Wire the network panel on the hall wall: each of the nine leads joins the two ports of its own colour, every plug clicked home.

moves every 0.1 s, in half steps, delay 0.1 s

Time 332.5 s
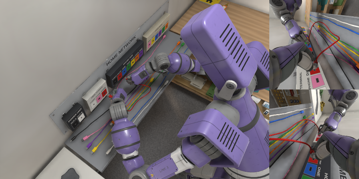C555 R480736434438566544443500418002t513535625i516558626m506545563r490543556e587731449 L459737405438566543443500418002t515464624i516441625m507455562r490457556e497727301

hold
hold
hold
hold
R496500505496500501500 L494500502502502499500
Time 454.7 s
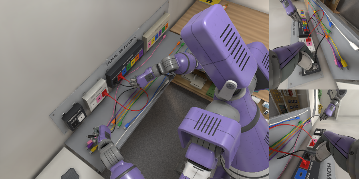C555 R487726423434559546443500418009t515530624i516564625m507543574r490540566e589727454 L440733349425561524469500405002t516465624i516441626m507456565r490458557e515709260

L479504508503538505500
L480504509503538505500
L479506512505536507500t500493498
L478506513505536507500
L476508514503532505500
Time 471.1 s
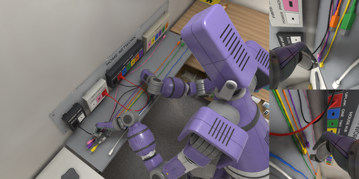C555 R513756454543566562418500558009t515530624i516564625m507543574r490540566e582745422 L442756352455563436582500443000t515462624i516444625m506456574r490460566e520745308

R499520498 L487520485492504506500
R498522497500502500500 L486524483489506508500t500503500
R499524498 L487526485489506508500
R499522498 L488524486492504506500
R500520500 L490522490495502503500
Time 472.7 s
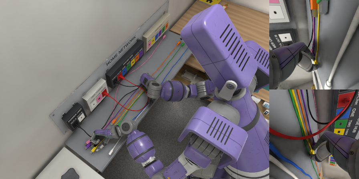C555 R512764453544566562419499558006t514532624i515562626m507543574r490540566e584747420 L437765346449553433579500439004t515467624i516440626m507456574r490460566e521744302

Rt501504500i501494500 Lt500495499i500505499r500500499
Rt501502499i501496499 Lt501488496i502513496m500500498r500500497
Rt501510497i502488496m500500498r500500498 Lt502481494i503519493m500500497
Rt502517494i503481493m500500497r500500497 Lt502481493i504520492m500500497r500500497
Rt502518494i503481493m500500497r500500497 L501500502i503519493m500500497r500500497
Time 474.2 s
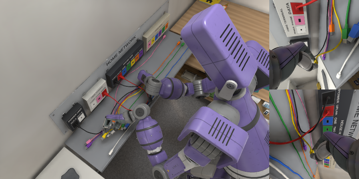C555 R509749448540566563416499554001t514534624i516558626m507544564r490542557e577744420 L453744358448553433579500439001t514465624i516441626m507456564r490458556e523747312

R495480493498492501500m500501499r500501499 L509466506e481494515
L503488500
hold
hold
R499480496497488500500 L535498498500502500500e523510501
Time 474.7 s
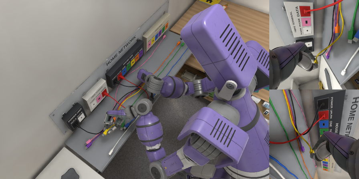C555 R508746447536567564413499549002t514534624i516558626m507545563r490543555e576743421 L455738358449553433579499439001t514465624i516441626m507456563r490458556e520746315

R497458492494476502500 L573498496500504500500e561524504
R502446499492468503500 L595512497500510500500e598534497
R509450513492466503500 L596526504500518500500e596526477
R518460529492464503500 L593528521500526500500e574514466
R525472539491462501500 L587520541500532500500e552504469
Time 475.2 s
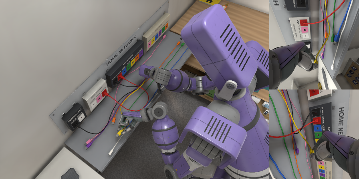C555 R508735448519572567404500527002t514535624i516558626m507545563r490543555e578743425 L475741359442554439572500431001t514464624i516441626m507456563r490458556e536751313

R529488545493464500500 L576510557500534500500e531502488
R530494547496466501500 L566502566500536500500
R530498547497466500500 L560498573499538498500
R530498547497466500500 L557494575500540500500e499502516
R530500547497466500500 L554494574500538500500e484500516
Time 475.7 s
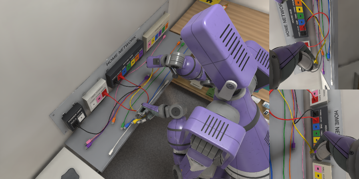C555 R515732459497575566400501494002t514535624i516558626m507545563r490543555e594742437 L493742376425554461546499411001t514464624i516441626m507456563r490458556e545752311

R530502547498466501500 L556496573500538500500e487500519
R530500547500466500500 L557496575502538499500e494500523
R530502547502466499500 L556496573502538499500
R530500547503466500500 L553494573500538500500
R530502547504466502500 L550494575500540500500
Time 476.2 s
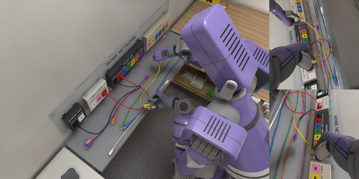C555 R522733472477575563407501464002t514535624i516558626m507545563r490543555e613736447 L507741397416553488514500401001t514464624i516441626m507456563r490458556e543753316

R530502547504464502500 L542492581500540500500
R529502548504464502500 L528490583502538499500
R529500548503466505500 L508488585502538499500
R529500548505466507500 L490484587502538499500e439482545
R526502548506468505500 L473482584500538500500
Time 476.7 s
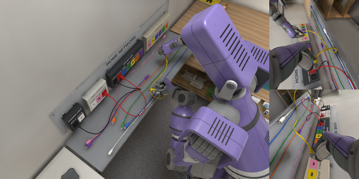C555 R529732484456571555422500437002t514535624i516558626m507545563r490543555e630726454 L515738419417553518479500402001t514464624i516441626m507456563r490458556e538752327

R522504553506470505500 L461482583500538500500
R514506556505472504500 L453484586502538499500e405456535
R508510558503476505500 L451486588502534499500e399444537
R496512554502484503500 L447492585500526497500
R487514548501490502500 L451500583500518497500
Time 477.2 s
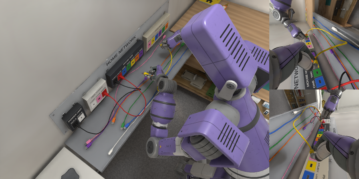C555 R532734498440566545440500420002t514534624i516558626m507545563r490543555e632721458 L505734443427553543449500414001t514464624i516441626m507456563r490458556e516742338

R481514540 L457508574502512499500
R480514531 L465512561
R483510521 L472514547
R489506515 L478512532
R493504507 L489506515
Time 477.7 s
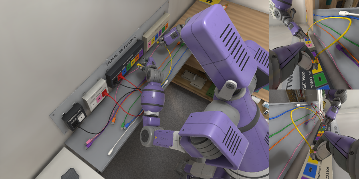C555 R528737507438566543443500418002t514534624i516558626m507545563r490543555e623720461 L496737460431554548443500418001t514464624i516441626m507456563r490458556e509734348

hold
hold
hold
R495500503498500501500 L492502503502502499500
R490498507497500502500 L486502505502504496500
R486498508492500503500 L485502506504504495500
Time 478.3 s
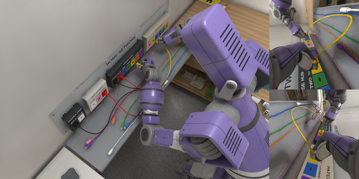C555 R527737508438566543443500418002t514534624i516558626m507545563r490543555e621720462 L495737462431553549443501418001t514464624i516441626m507456563r490458556e509733349

R486498508492500503500 L487500506505504494500
R489500508494500502500 L487500506504502495500
R489500508 L487500506
R490500507 L490500507
R492500506 L492500506
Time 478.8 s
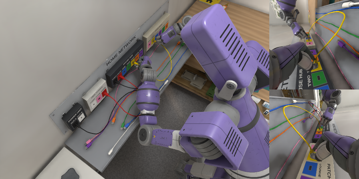C555 R524737509437567539443494418002t515535624i516558626m507545563r490543555e616720463 L492738463435555552441506420001t514464624i516441626m507456563r490458556e507731349

L493502505
R493502505 L495502503
hold
hold
hold
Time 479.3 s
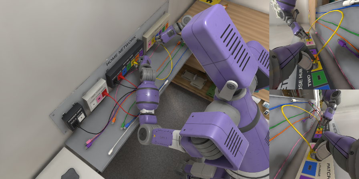C555 R523737510437567539443494418002t515535624i516558626m507545563r490543555e615720463 L491738464435555552441506420001t515464624i516441626m507456563r490458556e506731350

hold
Rt501522492i504477490r500500501 L491502504t502477491i504524489m500499500
Rt504536482i508464479m500500501 L485502506t505464482i508537479r500500501
Rt506545473i510456469 L481502508t507455472i510545468
R497502502 L480504509500500500500t507454471i508545468r500499500
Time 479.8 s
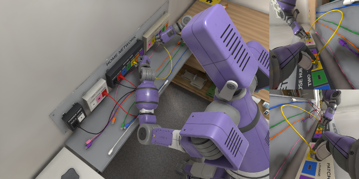C555 R523737510437567540443494418001t515535624i517557626m507545563r490543556e615720463 L490737464435555552441506420000t515464624i517442626m507455563r490458556e506730350

R493502507t507545473m500500499 L478502510t507455472
R488502511i510455468 L477502509t507457473
R485504513t507542474r500500499 L473502514t506458474m500500499
R481504515t506541475i511452467 L470502516t507457473
R478506518t505539476i511451466 L471504515
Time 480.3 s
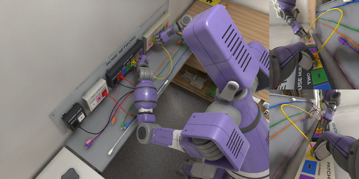C555 R522737511437567539443494418000t516540623i516561626m507545563r490543556e613719463 L488737465435555553440506420000t517461623i516439626m507455563r490457556e505729350

R475506520t505540474i510452468 L473504514
R473508521
R472508522
R474508518t502537476 L484504511
R476508514 L489504508
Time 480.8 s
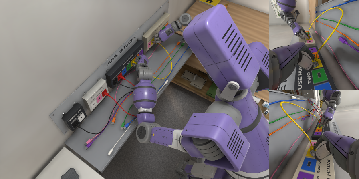C555 R521737513437568539443494418000t520543621i516564626m507545563r490543555e610718464 L488737465436555553440506420000t518460623i516439626m507455562r490457556e504728351

L491504509
R478508513
R481508508
R485506503
R487506502
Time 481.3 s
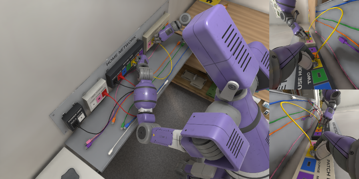C555 R521737513437567539444495418000t521542621i516563626m507545563r490543555e610718465 L488737465435555553440506420000t518460623i516439626m507455562r490457556e505729351

hold
hold
R492504503t501529484i507459480 L493502505500500500500t503467482i507539479
R498500501500500500500t500511496i502485496 L497502500t501488496i502515496
R500500500t500499500i500501500 L497502500t500501500i500499500
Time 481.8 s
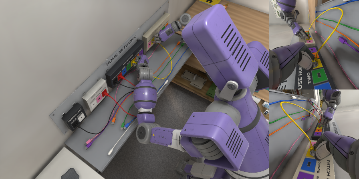C555 R521737513437567539443495418000t520542622i516563626m507545563r490543555e611718464 L488737465435555553440506420000t517461623i516439626m507455562r490457556e505729350

R500500500 Lt500501500i500499500
R507502495t500499499i500502499 Lt500501499i500499499
R516502489 Lt500502499i500499499
R520502486i500501500 Lt500503500i500498500
R516500489 L502500499
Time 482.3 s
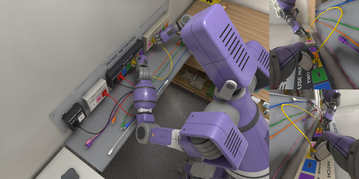C555 R523737511437567539443495418002t520539621i516567626m507545563r490543555e614719464 L488738465435555553440506420003t517463623i516435626m507455562r490457556e505729350

R510502493t495497501i500493498m499499511r500497510
Rt497506499i502484495m499499508r500497508 Lt499503501i499502500m500501505r500502504
Rt498514495i503478492m500500503r500499503 Lt498504501i499503499m500501506r500503506
Rt501516494i503482494m500500497r500500497 Lr500503507
Rt500514495i502485495 Lm500502504r500501505
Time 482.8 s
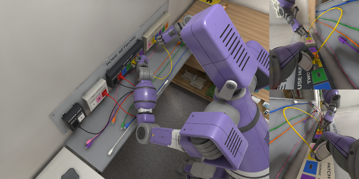C555 R525737510437567539443495418000t517538622i516561624m506544569r490541562e617720463 L488738465435555553440506420007t516468624i515435626m507456567r490459561e505729350

Rt500511496i501488496m500500497r500501497 Lm499501504
R502502499506500501500t500506498i500492498m500500497r500501497
R505506494513500505500t500503499i501496499m500500497 Li501502500
R508510490515502507500t500501500i501498499m500501498r500501498 Lm500499501
R509510489509502503500t500500501i500499499r500501500 Li500502500m500499501
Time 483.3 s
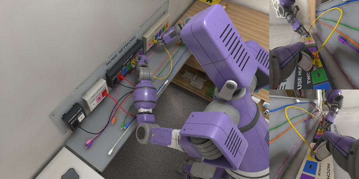C555 R526738509436563543443498418000t517538623i516562625m506544564r490541557e619721462 L488738465435555553440506420007t516469624i516436626m506457571r490460565e505729350

R507508493i499500500m500500501r500500501
Rt498492502i499503502m500500507r500499507
Rm500499506 Li500502499
Rr500499506
Rt499498500m500500502r500499504
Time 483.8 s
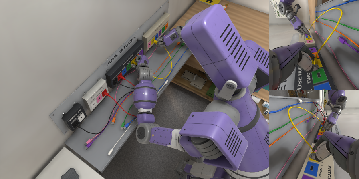C555 R527739508436562546442500418007t516531625i515564626m507543570r490541563e622723460 L488738465435555553440506420007t516469624i515436626m506457572r490460565e505729350

Rt500507500i501493500m500500505
Rt500507500
Ri501492500
Rt500506499i501493499
Ri500496499
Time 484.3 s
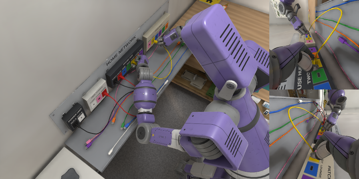C555 R527739508436562546442500418000t515537625i516557627m507543575r490540566e622723460 L488738465435555553440506420007t516469624i515436625m506456572r490460565e505729350

Rt500503499i501494498
Rt500507498i501489497m500500498r500500498
Rt501512496i503485495m500500497r500500497
Rt501514495i503484494m500500497r500500497
Ri502484494m500500497r500500497
Rm500500497r500500497 Li500502500
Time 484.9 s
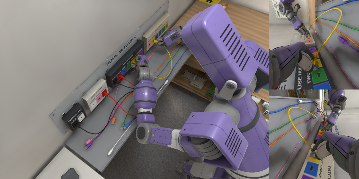C555 R527739508436562546442500418000t515538625i517554626m507543572r490540563e622723460 L488738465435555553440506420007t516469624i515436625m506456572r490460565e505729350

Ri503485494m500500497r500500497
Rm500500497r500500497
hold
R499498498m500500497r500501497
hold
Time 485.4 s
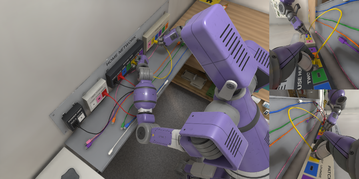C555 R527739508436562546442500418000t515538624i517554626m507543567r490540559e622723460 L488738465435555553440506420007t516469624i515436626m506456572r490460565e505729350

R496498501m500500497
R491498504m500501498r500501499
R487500509
R485502513
R483500514501500502500m500501499r500501499 Li500502499
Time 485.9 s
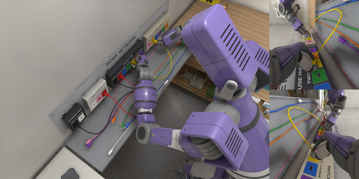C555 R526739508436562545443500418000t516538625i518553626m507544564r490542556e621722460 L488737465435555553440506420007t516469624i515436626m506456572r490460565e505729350

R481498518
R478500520
R476500524
R478500525
R478502528
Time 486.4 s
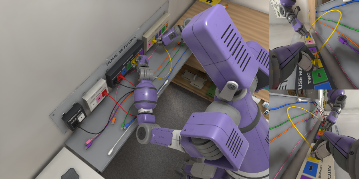C555 R525739509436563544444500417000t517538624i518554626m507545563r490543555e618722461 L488737464435555553440506420008t516469624i515436625m506456572r490460565e505729350

hold
hold
R480502524 Li500503499
R485502518
R489502515 Li500503500
hold
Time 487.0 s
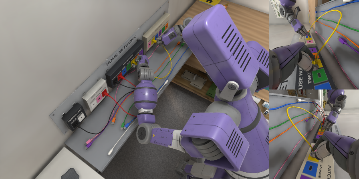C555 R525738509436563544444500417000t517539624i518554626m507545563r490543555e618722461 L489737465435555553440506420007t516469624i515437625m506456572r490460565e505729350

hold
hold
R493500507501500502500 L498502501
R498500501t499508497i500490496m500499502r500499502 L500500500
R498500501500500500500t499499499i499501499m500498507r500498506
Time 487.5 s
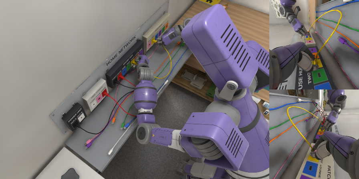C555 R525739509435562544444500417000t517539624i518554626m507545563r490543555e619722461 L488737465435555553440506420007t516469624i515437626m506456572r490460565e505729350

R500498500t499493500i498508499m500500508r500496507 L502498496i500502499
R505492497t499492501i498509500m500500506r500498507 L510490490
R512486489t499492501i498509500m500500505r500500505 L520480483
R522480480t500497500i499504500 L530470469
R526474474i499500500 L531464457i499500500
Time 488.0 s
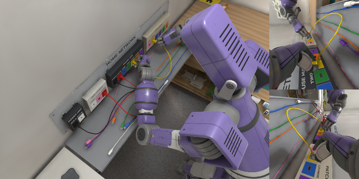C555 R527737507435562544444500417009t515530625i515564625m507544573r490540565e621722461 L491734462435555552440506420007t516469624i515438625m506456572r490460565e505730349

R523474467500502500500t500501500i500499500 L520468445500494500500t500501500i500499500m500500501r500500501
R516476464501504502500 L505476441500490500500
R510486476501504502500e527496493 L499486460i500499500m500500502r500500501
R503494491 Lm500500501
hold
